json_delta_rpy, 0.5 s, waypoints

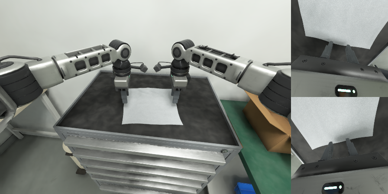R 564 -102 636, 0 -1 -100, 100 2 0, 41. L 555 116 634, 0 0 -100, -100 -4 0, 41. Base. Head 3 40. Camera 125 4 999, 76 4 -64, 5 -100 0

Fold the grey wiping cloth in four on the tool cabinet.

{"right": {"position": {"x": -2.2, "y": 0.5, "z": -27.7}, "rotation": {"roll": 0.0, "pitch": -0.1, "yaw": 0.7}}, "left": {"position": {"x": -0.3, "y": -5.1, "z": -25.4}, "rotation": {"roll": 0.0, "pitch": 0.1, "yaw": -0.2}}, "head": {"pan": 0.0, "tilt": 0.2}}
